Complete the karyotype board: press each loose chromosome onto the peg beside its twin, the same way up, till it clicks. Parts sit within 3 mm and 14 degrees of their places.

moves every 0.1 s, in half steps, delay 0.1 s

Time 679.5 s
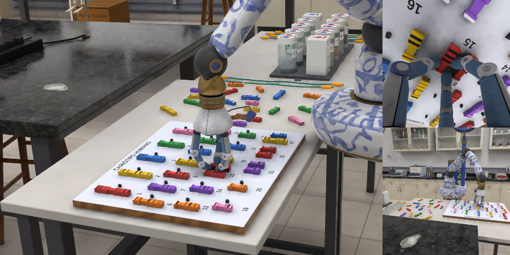C520 R508647595500600500463500407017t500481647i513509646m487508646e564529612

R500494500t500498500i502501500m498501500
R500486500t500498500i503501500m497501500
R500478500500502500500t500497500i503502500m497502500
R500478500500514500500i505502500m495503500
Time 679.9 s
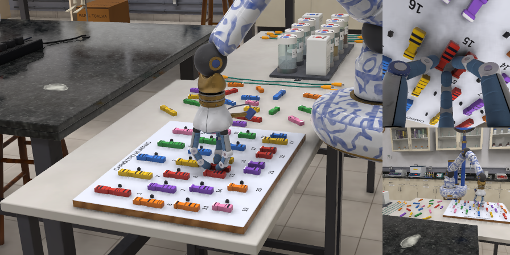C520 R508645595500600500463500407022t500478647i515510646m485509646e564528613

R500482500500530500500t500503500i499498501m501499501
R501490504500538500500t500510500i493495501m506496501
R501496508500540500500t500512500i491494501m508495501
R501502510500538500500t500510496i489493494m511493494
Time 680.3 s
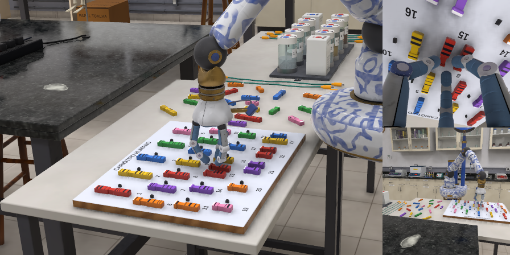C520 R508642596500600500441500419013t500486647i512507647m488507647e567526612

R501506508500538500500t500501500i498499500m502499500
R501508504500538500500t500503498i494497497m505497497
R501508502500536500500t500514493i482490488m518490488
R501510502500524500500t500500501i501500501m499501501
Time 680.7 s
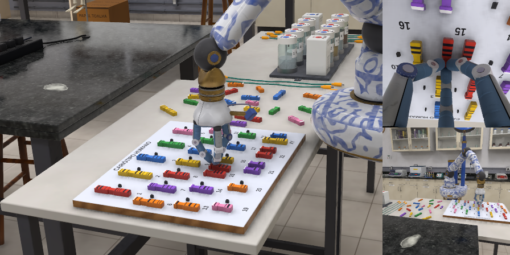C520 R508644597500600500424500436000t500490645i506504645m493504644e567527611

R501514502t500501500i497499499m503499499
R500518500t500498502i503502502m497502502
R500524500t500500501i498499499m501500500
R500530500t500504498i492495495m507496496
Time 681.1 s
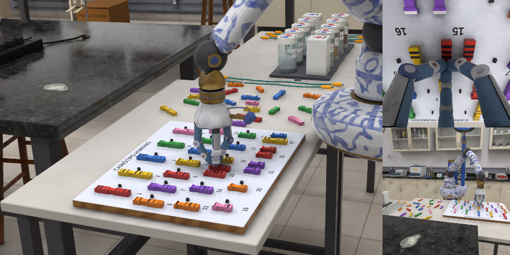C520 R508645597500600500419500441000t500492644i506504645m493504645e566528610

R499532498t500509495i487492491m513492492
Rt500510495i485490489m515491490
R497526497t500512495i483489488m517490488
R497512497t500507497i488492492m512493492
R497494497t500498501i500499499m501500499
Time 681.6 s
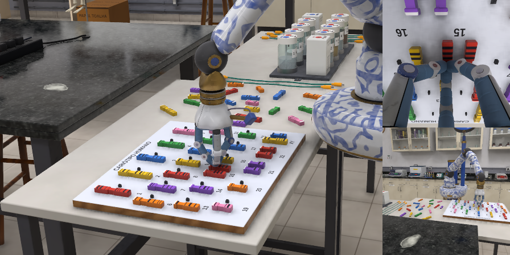C520 R509645597500600500419500441000t500493643i505504644m494503644e566528610

R497472497t500486503i513507502m488507502
R500456500t500481503i518510503m483511503
R501464502t500483502i517509502m484510502
R500486500m490506501
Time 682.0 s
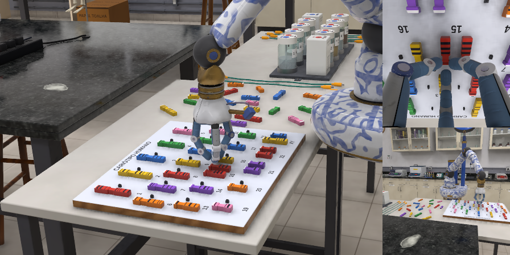C520 R508641597500600500419500441020t500481646i515509646m485508646e568526611

hold
hold
R504500518500504500500e504496501
R508500540500508500500
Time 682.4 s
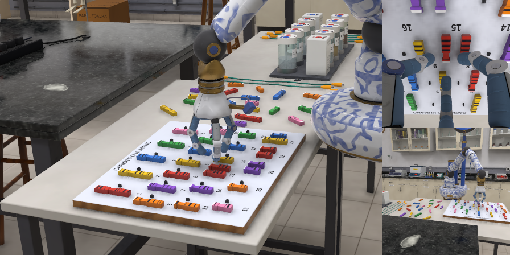C520 R508639597500600500419500441041t500472646i525514646m475514647e569525611

R514500569498512501500
R518498593500518500500
R522498609500520500500
R521500613500522500500
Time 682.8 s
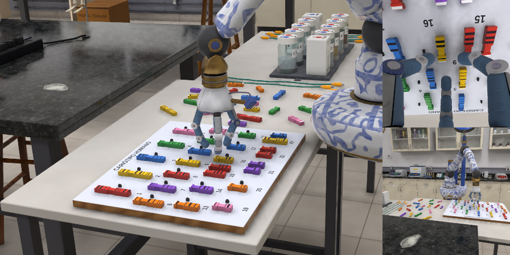C520 R511639610500600500414500449041t500472646i525514646m475514647e570522616

R523500617500522500500
R523500619502522499500e502488542
R523500619502522499500e500490540
R523500617502524499500e496492544
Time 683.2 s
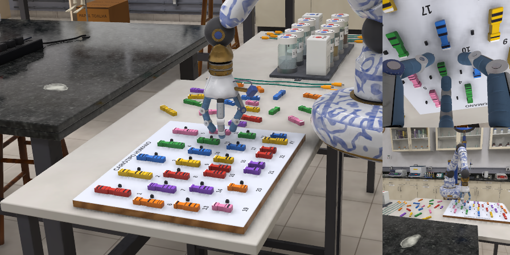C520 R516639637499600500406499465041t500472646i525514646m475514647e571517629

R523498617502524499500e495494546
R525500618501522497500e493498547
R525500617500522500500e492502548
R524502615500522500500
